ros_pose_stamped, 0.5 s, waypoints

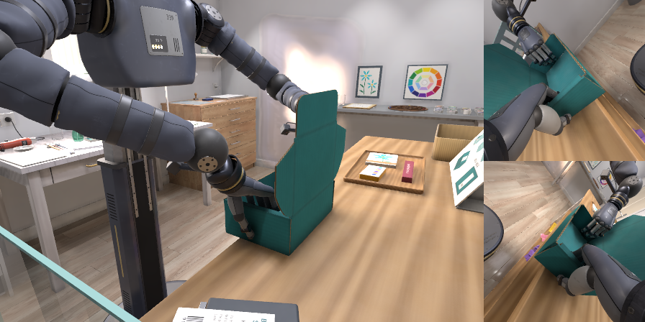R 466 -125 877, 20 1 -98, -3 100 0, 8, tips 16 39 122, 22 63 125, 4 62 126, -13 61 121, -28 60 109. L 496 109 878, 20 0 -98, 1 100 1, 3, tips 16 -40 122, 21 -58 124, 4 -59 124, -12 -59 121, -28 -59 109. Base. Camera 755 -585 1195, -54 79 -29, 83 56 -2
right_pose: {position: {x: 0.4661, y: -0.1254, z: 0.8771}, orientation: {x: -0.015, y: 0.995, z: 0.004, w: 0.102}}
right_gripper: {position: 0.0083}
right_thumb: {thumb_x: 0.0164, thumb_y: 0.0393, thumb_z: 0.1224}
right_index: {index_x: 0.0215, index_y: 0.0631, index_z: 0.1249}
right_middle: {middle_x: 0.0041, middle_y: 0.0623, middle_z: 0.1260}
right_ring: {ring_x: -0.0127, ring_y: 0.0614, ring_z: 0.1208}
right_little: {little_x: -0.0282, little_y: 0.0603, little_z: 0.1089}
left_pose: {position: {x: 0.4957, y: 0.1091, z: 0.8779}, orientation: {x: 0.007, y: 0.995, z: 0.003, w: 0.103}}
left_gripper: {position: 0.0032}
left_thumb: {thumb_x: 0.0158, thumb_y: -0.0400, thumb_z: 0.1219}
left_index: {index_x: 0.0212, index_y: -0.0578, index_z: 0.1237}
left_middle: {middle_x: 0.0036, middle_y: -0.0586, middle_z: 0.1238}
left_ring: {ring_x: -0.0121, ring_y: -0.0592, ring_z: 0.1212}
left_little: {little_x: -0.0275, little_y: -0.0592, little_z: 0.1093}
base: {forward: 0.0000, left: 0.0000, turn_left: 0.000}

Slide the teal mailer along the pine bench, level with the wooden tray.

right_pose: {position: {x: 0.4863, y: -0.1248, z: 0.8745}, orientation: {x: 0.007, y: 0.995, z: -0.002, w: 0.101}}
right_gripper: {position: 0.0097}
right_thumb: {thumb_x: 0.0165, thumb_y: 0.0396, thumb_z: 0.1221}
right_index: {index_x: 0.0218, index_y: 0.0637, index_z: 0.1249}
right_middle: {middle_x: 0.0041, middle_y: 0.0631, middle_z: 0.1260}
right_ring: {ring_x: -0.0127, ring_y: 0.0626, ring_z: 0.1208}
right_little: {little_x: -0.0281, little_y: 0.0625, little_z: 0.1089}
left_pose: {position: {x: 0.4978, y: 0.1109, z: 0.8698}, orientation: {x: 0.004, y: 0.995, z: 0.004, w: 0.101}}
left_gripper: {position: 0.0000}
left_thumb: {thumb_x: 0.0195, thumb_y: -0.0684, thumb_z: 0.1074}
left_index: {index_x: 0.0201, index_y: -0.0420, index_z: 0.1168}
left_middle: {middle_x: 0.0046, middle_y: -0.0486, middle_z: 0.1178}
left_ring: {ring_x: -0.0122, ring_y: -0.0551, ring_z: 0.1198}
left_little: {little_x: -0.0271, little_y: -0.0579, little_z: 0.1090}
